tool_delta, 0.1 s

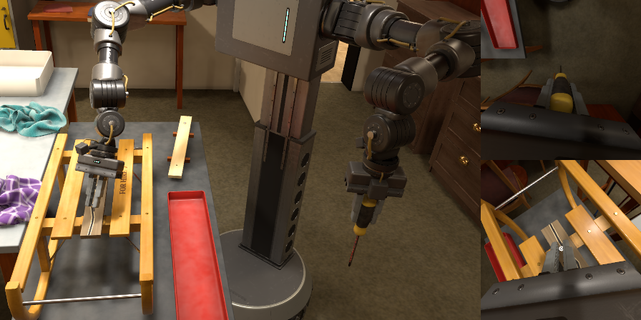R -319 774 956, -13 82 -56, -98 0 22, 9. L 315 608 766, 0 100 0, 100 0 -7, 29. Base. Camera 1744, 5 54 84, 100 -8 0

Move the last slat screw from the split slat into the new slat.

R483489476500500500491 L500500499500500500471 B500500500
